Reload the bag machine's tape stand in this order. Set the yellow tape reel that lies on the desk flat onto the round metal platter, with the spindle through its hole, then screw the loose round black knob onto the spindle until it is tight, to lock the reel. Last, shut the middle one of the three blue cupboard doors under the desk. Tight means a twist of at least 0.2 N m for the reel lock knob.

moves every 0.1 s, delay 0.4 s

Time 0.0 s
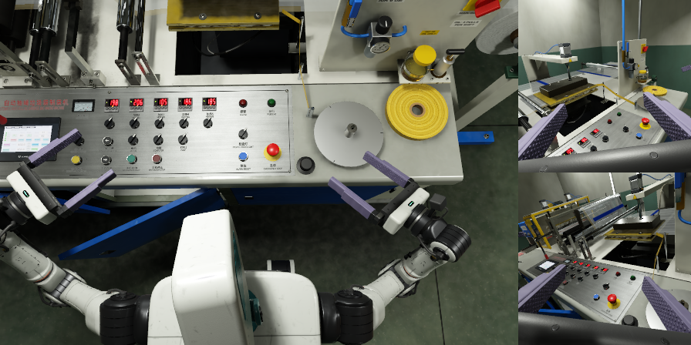C576 R551720310431527568572541557128e594774245 L406708316573513568569491428128e369766239

hold
R503501502500501501500
R507503506499503502494
R514507513497506504500
R522510520495509506494
R529514526494512508500
R532516529493514509495
R532517529493515509500
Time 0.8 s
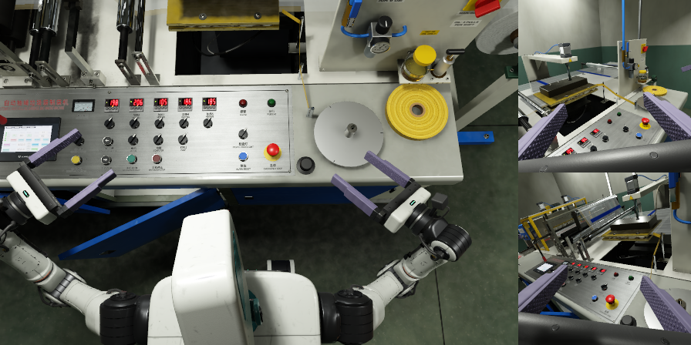C576 R555721313434526570573544552122e593776244 L406708316573513568569491428128e369766239

R531518528493515509494
R528518526493515509500
R526518523493516509495e490507500
R523518520493516509500
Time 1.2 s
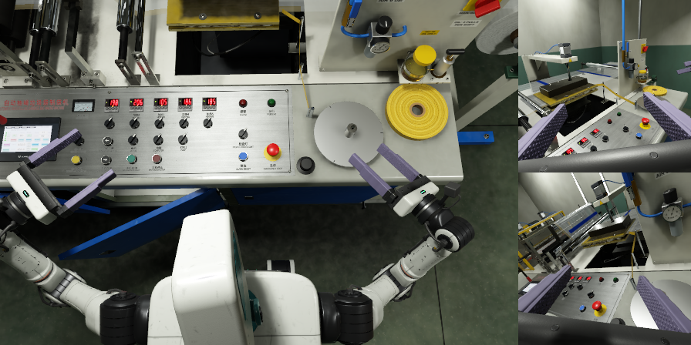C576 R568728325445525580574558533111e590778242 L406708316573513568569491428128e369766239

R521518519493515509495
R522518519493515509500
R523518520493515509494
R525518521493515510500
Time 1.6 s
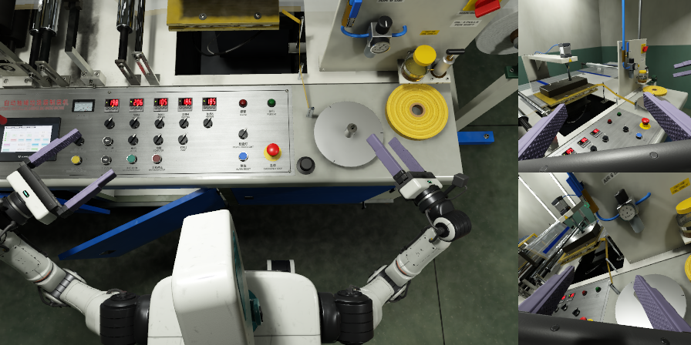C576 R579736335460527588570571510100e586781241 L406708316573513568569491428128e369766239

R527519522493515510495
R528518523493515509500
R527518523493515509494
R528518523493515509500e495497517
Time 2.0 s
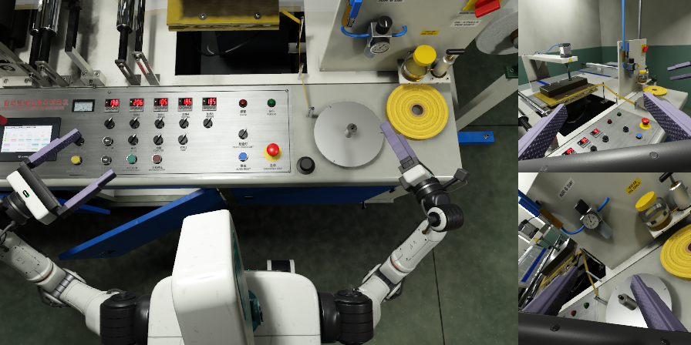C576 R590744344476533591559580487089e584782242 L406708316573513568569491428128e369766239

R528519523493515509495
R528519522493515509500
R527519522493515509494
R527518522493515509500
